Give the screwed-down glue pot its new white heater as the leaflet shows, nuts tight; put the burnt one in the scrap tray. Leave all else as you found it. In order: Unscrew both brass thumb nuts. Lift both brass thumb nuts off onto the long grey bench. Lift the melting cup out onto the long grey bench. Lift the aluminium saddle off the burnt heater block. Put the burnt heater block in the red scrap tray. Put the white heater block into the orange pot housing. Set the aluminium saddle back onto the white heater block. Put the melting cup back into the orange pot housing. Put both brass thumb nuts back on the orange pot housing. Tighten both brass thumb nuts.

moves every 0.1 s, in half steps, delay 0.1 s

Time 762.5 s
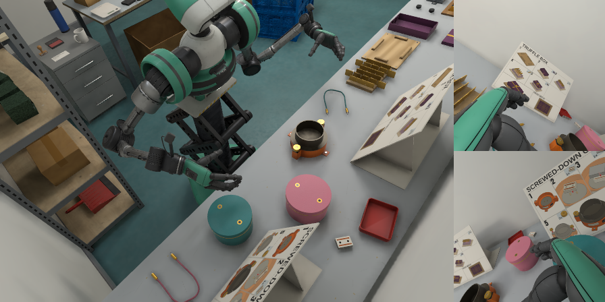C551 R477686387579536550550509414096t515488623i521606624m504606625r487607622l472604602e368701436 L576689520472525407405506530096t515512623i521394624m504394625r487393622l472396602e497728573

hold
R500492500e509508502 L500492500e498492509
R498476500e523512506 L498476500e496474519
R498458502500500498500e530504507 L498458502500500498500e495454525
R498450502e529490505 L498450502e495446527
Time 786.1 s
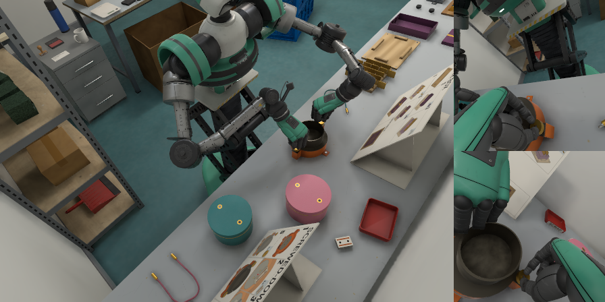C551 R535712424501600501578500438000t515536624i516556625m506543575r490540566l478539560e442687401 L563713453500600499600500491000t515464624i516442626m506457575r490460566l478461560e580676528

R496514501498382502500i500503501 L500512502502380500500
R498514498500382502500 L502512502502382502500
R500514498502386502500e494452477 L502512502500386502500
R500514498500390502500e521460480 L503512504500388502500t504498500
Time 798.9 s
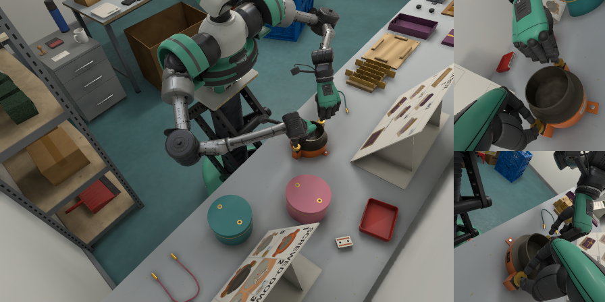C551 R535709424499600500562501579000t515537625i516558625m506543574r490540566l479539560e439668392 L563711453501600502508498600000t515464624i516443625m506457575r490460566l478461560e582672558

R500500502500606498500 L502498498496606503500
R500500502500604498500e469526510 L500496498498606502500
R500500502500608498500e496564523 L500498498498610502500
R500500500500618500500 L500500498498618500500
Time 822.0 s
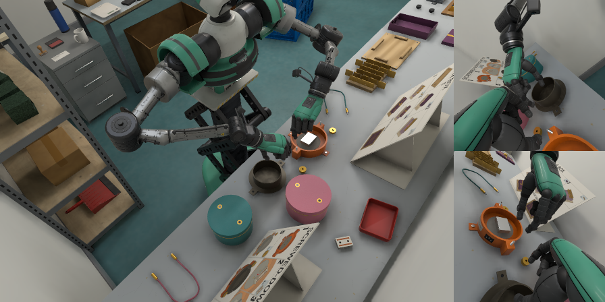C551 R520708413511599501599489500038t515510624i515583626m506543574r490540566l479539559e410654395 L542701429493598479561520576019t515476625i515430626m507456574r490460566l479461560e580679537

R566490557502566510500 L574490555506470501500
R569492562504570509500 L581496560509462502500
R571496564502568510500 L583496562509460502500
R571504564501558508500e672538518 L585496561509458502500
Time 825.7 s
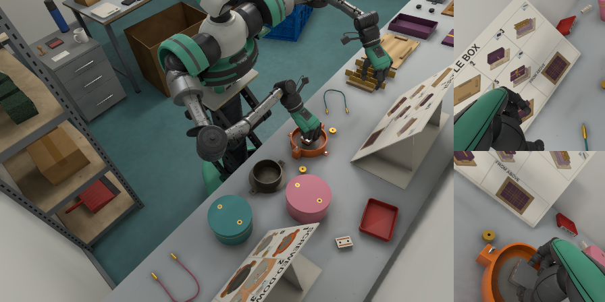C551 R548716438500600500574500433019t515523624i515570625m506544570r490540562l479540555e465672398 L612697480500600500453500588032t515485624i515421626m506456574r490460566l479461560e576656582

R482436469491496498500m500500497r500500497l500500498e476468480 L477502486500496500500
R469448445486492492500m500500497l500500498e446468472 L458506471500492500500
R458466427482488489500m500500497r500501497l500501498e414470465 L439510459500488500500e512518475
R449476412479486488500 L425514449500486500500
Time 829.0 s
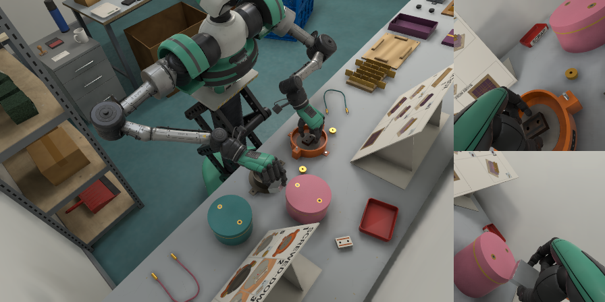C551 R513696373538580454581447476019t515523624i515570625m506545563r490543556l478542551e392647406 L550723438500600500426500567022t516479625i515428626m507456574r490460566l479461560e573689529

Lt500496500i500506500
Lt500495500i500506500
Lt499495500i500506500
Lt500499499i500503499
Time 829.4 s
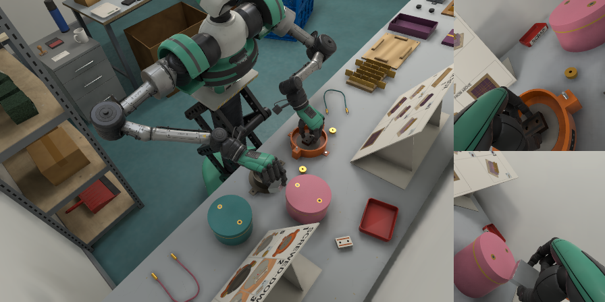C551 R513696373538580454581447476019t515523624i515570625m506545563r490543556l478542551e392647406 L550724438500600500426500567016t516475625i515432626m507456574r490460566l479461560e573689529

L500492500t500493498i501508497m500500499r500500499l500500499
L500484502t501487497i502514496m500500497r500500497l501500497
L498468502t501484496i502517495
L498456502t501484496m500500497r500500497
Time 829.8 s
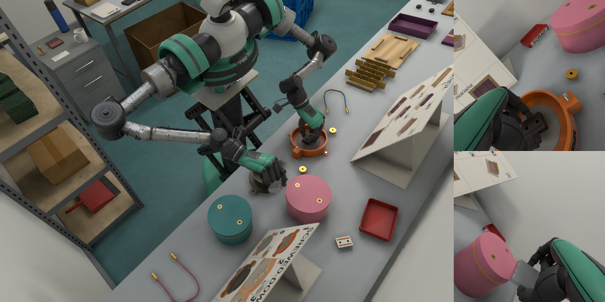C551 R513696373538580454581447476019t515523624i515570625m506545563r490543556l478542551e392647406 L550722439500600500426500567014t515474624i515434625m507456572r490460564l479461558e573688529

L500452500m500500497r500500497l501500498
L502458500m500500497l500500498
L507466503496498499500m500500497r500500497l500500498
L514472508493494497500m500500497r500500497l500500498
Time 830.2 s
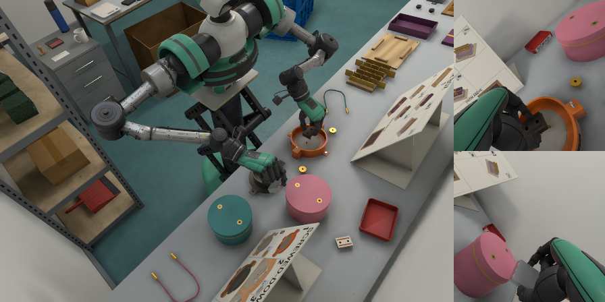C551 R513696373538580454581447476019t515523624i515570625m506545563r490543556l478542551e392647406 L550712439500600500426500567014t515474624i515434625m507456568r491460561l479461555e574686527

L532468516487484494500
L550460525478474492500m500500497r499499498l500499498e516486540
L568462534472462491500
L581470540466454490500
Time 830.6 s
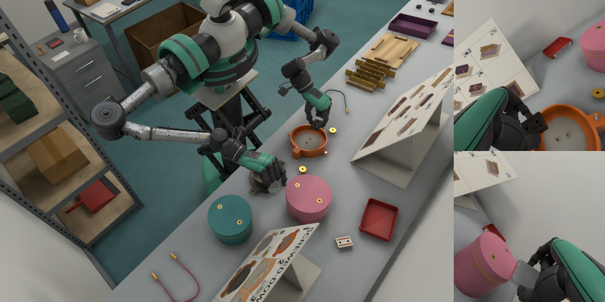C551 R513696373538580454581447476019t515523624i515570625m506545563r490543556l478542551e392647406 L559705442505599487417511555014t515474624i515434625m507456565r490460558l479460553e576684531

L587482542464448491500m500499498r500499499l500499499
L592486544464444491500
L591488542464442491500e499500547
L589488542464444491500r500499499l500499499e499498537
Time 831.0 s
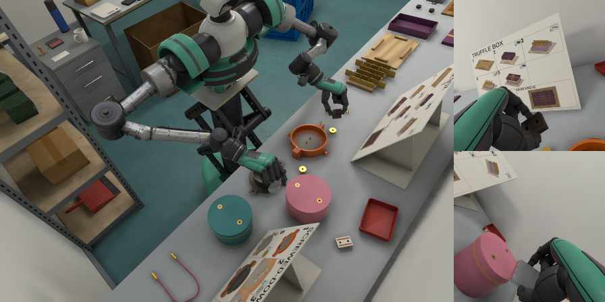C551 R513696373538580454581447476019t515523624i515570625m506545563r490543556l478542551e392646406 L580700451523591465404528510015t515474624i515434625m507455563r490459557l478459552e577684547

L585488539466448490500e495502527
L574492535470452493500e493506518
L555494524478464494500
L533496514487478496500
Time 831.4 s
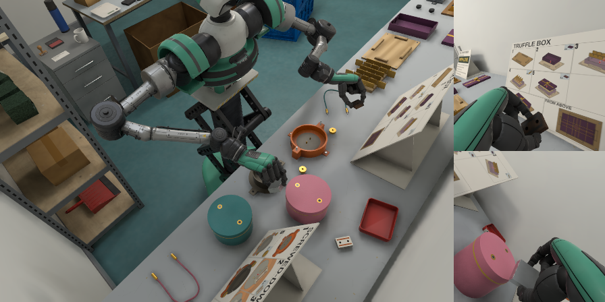C551 R513696373538580454581447476019t515523624i515570625m506545563r490543556l478542551e392646406 L596698458540580456409531472015t515474624i515434625m507455563r490458556l478458551e576685552

L516498507493490497500
hold
hold
hold
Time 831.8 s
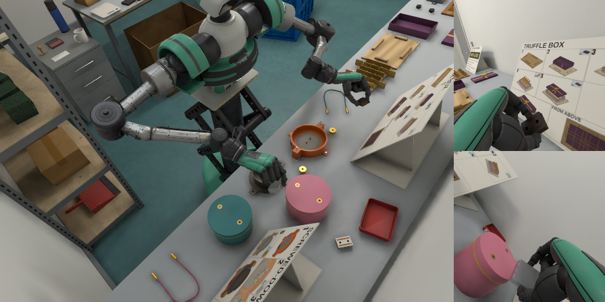C551 R513696373538580454581447476019t515523624i515570625m506545563r490543556l478542551e392646406 L598698458543579456411531467015t515474624i515434625m507455563r490458556l478458551e576685552

hold
B500500499
B500497492
B500493479
B499487464
B498482451
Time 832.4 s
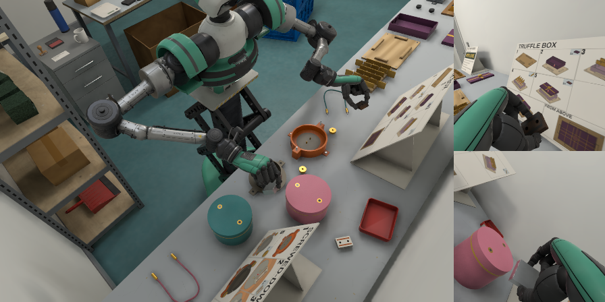C551 R506696371536580452580447473019t515523624i515570625m506545563r490543556l478542551e389646407 L595698452541579454409531471015t515474624i515434625m507455563r490458556l478458551e576685548

B497478440
B497476432
B496474426
B496473424
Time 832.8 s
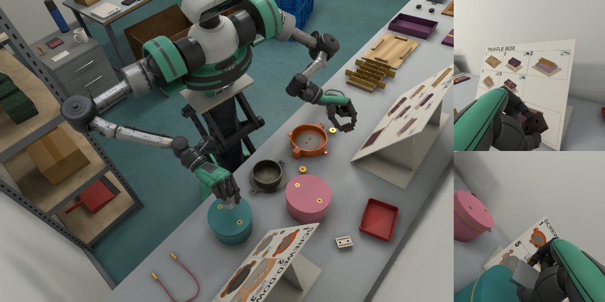C551 R468696360526580446573447456019t515523624i515570625m506545563r490543556l478542551e359646420 L572698421531579447405531490015t515474624i515434625m507455563r490458556l478458551e573685517

R498498502 B496473426
B497475432
B498479441
B498483452
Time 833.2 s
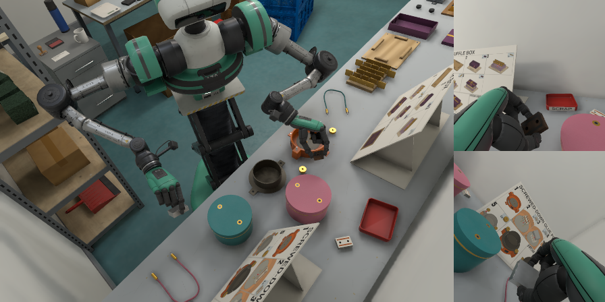C551 R433696357516580442564447444019t515523624i515570625m506545563r490543556l478542551e340646434 L547698398521579442405531507015t515474624i515434625m507455563r490458556l478458551e567685496

B499488465
B499493480
hold
B500499499
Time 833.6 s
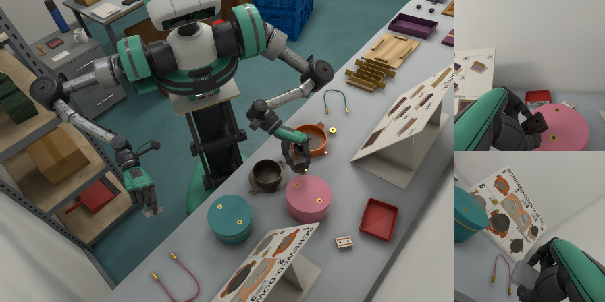C551 R417696358511580441559447439019t515523624i515570625m506545563r490543556l478542551e329646445 L533698389516579440406531516015t515474624i515434625m507455563r490458556l478458551e561685482

B501499498
B500498496
L498498498 B500498494
B500498493
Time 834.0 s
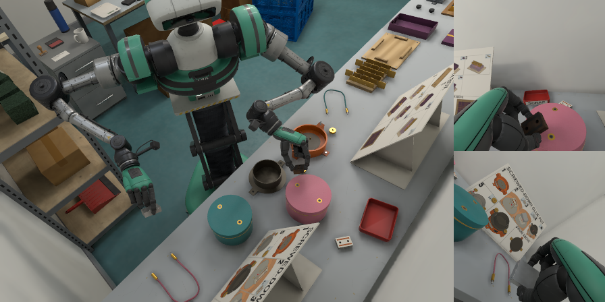C551 R416696358510580441558447438019t515523624i515570625m506545563r490543556l478542551e328646446 L532698388515579440406531517015t515474624i515434625m507455563r490458556l478458551e560685481

B500497491
B499496490
B499496489
B500496487
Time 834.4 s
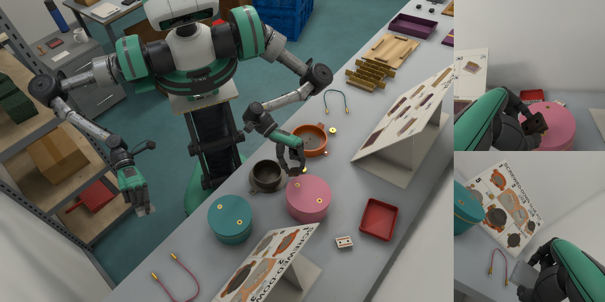C551 R411696359508580441557447437019t515523624i515570625m506545563r490543556l478542551e325646449 L528698386514579440407531519015t515474624i515434625m507455563r490458556l478458551e558685477

B500495486
B499494485
B499494484
B500494483
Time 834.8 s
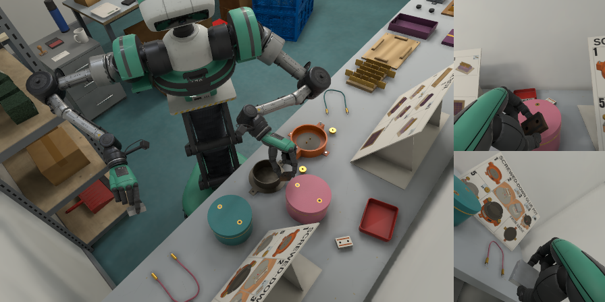C551 R403696360506580440554447434019t515523624i515570625m506545563r490543556l478542551e321646453 L521698382511579439408531523015t515474624i515434625m507455563r490458556l478458551e555685473

B500494483
B499494482
B499494482
B500493482
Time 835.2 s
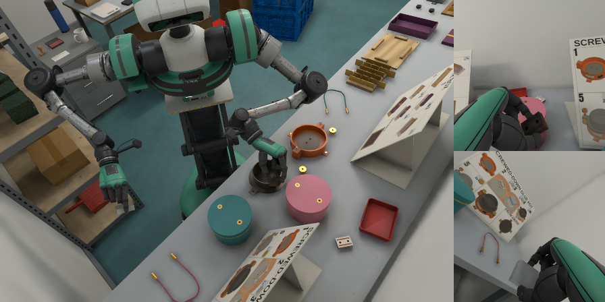C551 R392696362503580440550447431019t515523624i515570625m506545563r490543556l478542551e316646461 L512698377508579439409531528015t515474624i515434625m507455563r490458556l478458551e551685465

B500493482
Rt500520495 B499493482
B499494482
B500494482
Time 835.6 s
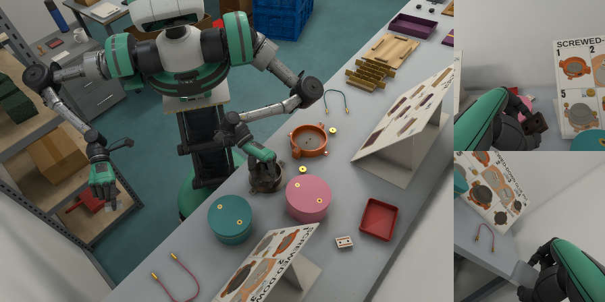C551 R382696364499580440546447429019t514523624i515570625m506545563r490543556l478542551e311646467 L502698373505579438411531533015t515474624i515434625m507455563r490458556l478458551e546685459

B500494482
B499494483
B499494484
B500494485
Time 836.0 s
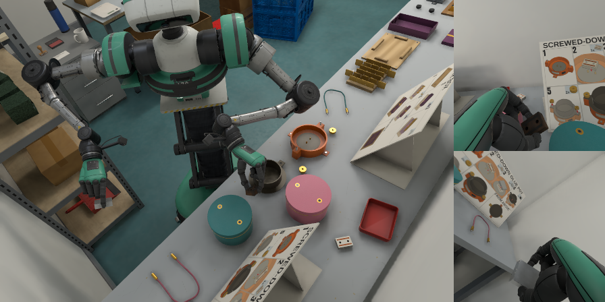C551 R373696367496580440543447427019t513523624i515570625m506545563r490543556l478542551e308646473 L494698370501579438413531537015t515474624i515434625m507455563r490458556l478458551e542685454

B500495486
B499496488
B499496489
Rt503520495 B500496490
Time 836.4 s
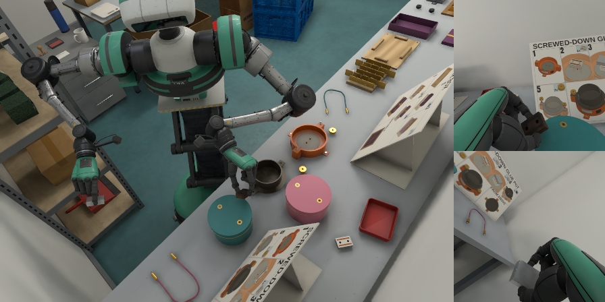C551 R367696369495580440540447425019t513523624i515570625m506545563r490543556l478542551e306646477 L488698368499579438414531540015t515474624i515434625m507455563r490458556l478458551e539685451

B500496491
B500497492
B500498494
B500499496
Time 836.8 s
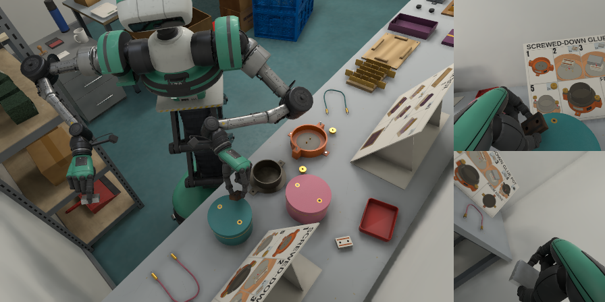C551 R362696371493580441538447424019t514523624i515570625m506545563r490543556l478542551e303646481 L483698367498579438415531543015t515474624i515434625m507455563r490458556l478458551e536685447

B500499497
hold
hold
hold
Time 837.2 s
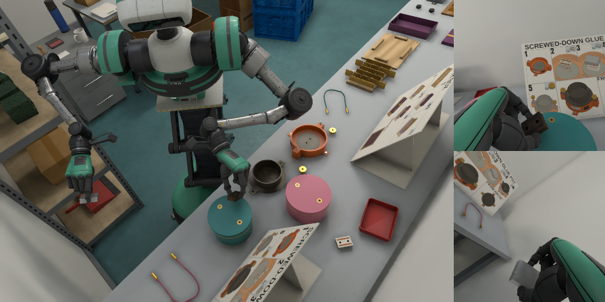C551 R361696372493580441538447424019t514523624i515570625m506545563r490543556l478542551e303646482 L482698367497579438415531543015t515474624i515434625m507455563r490458556l478458551e535685447

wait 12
Lr500499500
hold
hold
hold
L512498500498498498500t500483496
L530496498496496499500
L556494495491494498500
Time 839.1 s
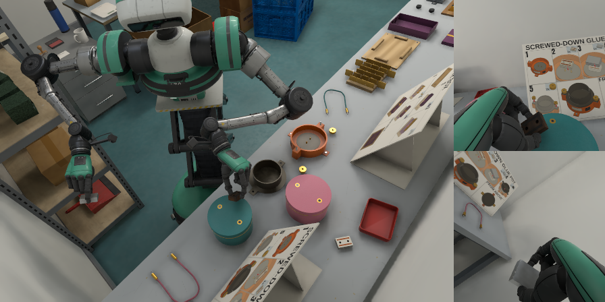C551 R361696372493580441538447424019t514523624i515570625m506545563r490543556l478542551e303646482 L485697366499578437415532541014t514474624i515434625m507455563r490457556l478458551e537684448

L580492493489490496500
L597490494487488494500e549462544
L604490492485486495500e549454546
L608490492485486495500
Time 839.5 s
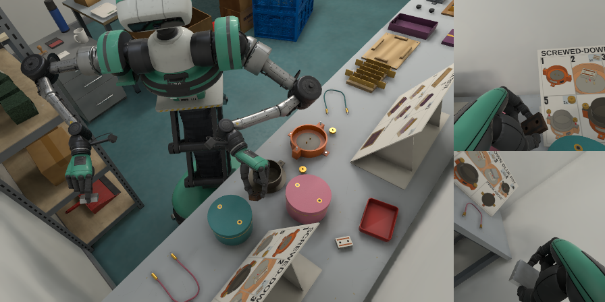C551 R362696372493580441538447424019t514523624i515570625m506545563r490543556l478542551e303646482 L501696365505572431413538533014t514474624i515434625m507455563r490457556l478458551e544680454

L608488492485486495500
L606490492485486495500t503484495i503515496
L608490490489486496500
L608494488502486500500
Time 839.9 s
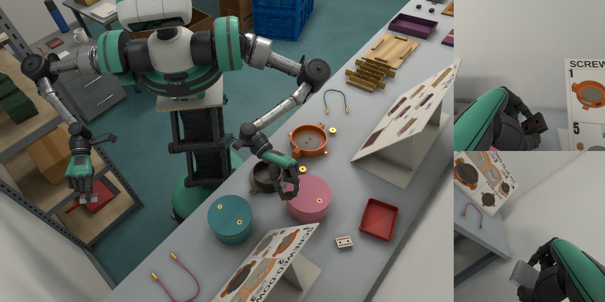C551 R362696372493580441538447424019t514523624i515570625m506545563r490543556l478542551e303646482 L524693362515564425412544520014t515473624i515434625m507455563r490457556l478458551e553670464

L608500488515486505500
L609504485530484510500
L611508483544484516500e505474495
L610510481550486519500e498486478
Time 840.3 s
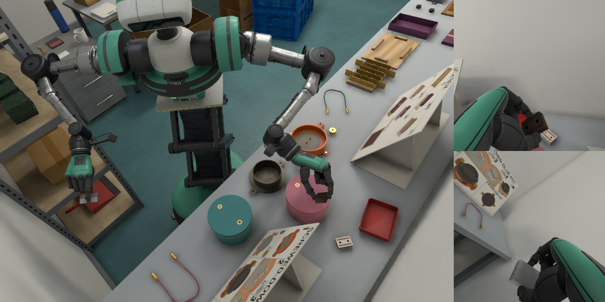C551 R362696372493580441538447424019t514523624i515570625m506545563r490543556l478542551e303646482 L551694359518578441407534516014t515473624i516434626m507455563r490457556l478458551e556661468

L608510481551488521500e491500465
L608512481551486521500
L610512481550486519500
L600520481548488517500
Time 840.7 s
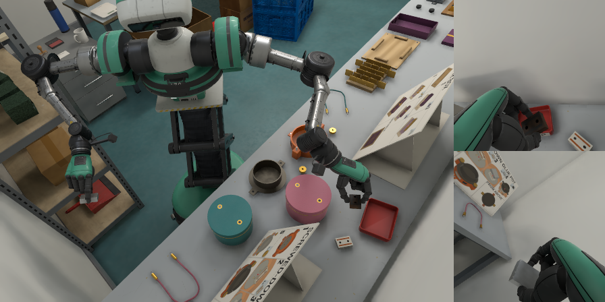C551 R362696372492580441538447424019t514523624i515570625m506545563r490543556l478542551e303646482 L574698357509596475402513515014t515473624i516434626m507455563r490457556l478458551e553663458

L586530484542490516500
L561546488530492510500
Rt504520495 L539558493519494504500
L520556496510498500500
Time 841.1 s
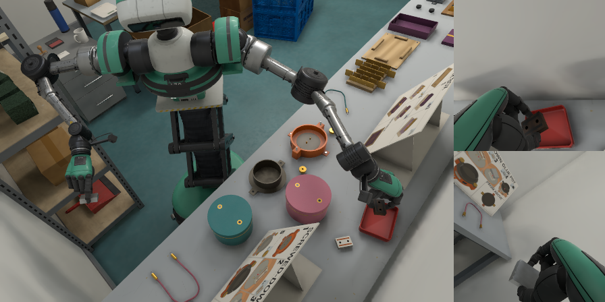C551 R362696372492580441538447424019t515523624i515570625m506545563r490543556l478542551e303646482 L587707355499600498401499511014t515473624i516434626m507455563r490457556l478458551e543665442

L506542499
L500522500
Rt501520495 L500508502
hold
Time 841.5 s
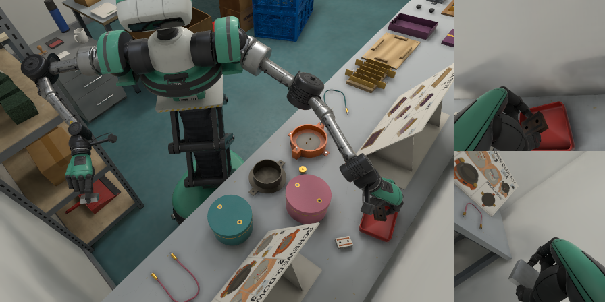C551 R362696372492580441538447424019t517523624i515570625m506545563r490543556l478542551e303646482 L588713355500600500401500511014t515473624i516434626m507455563r490457556l478458551e542666441

hold
L505518503
Rt500520495 L511540506
L513554506
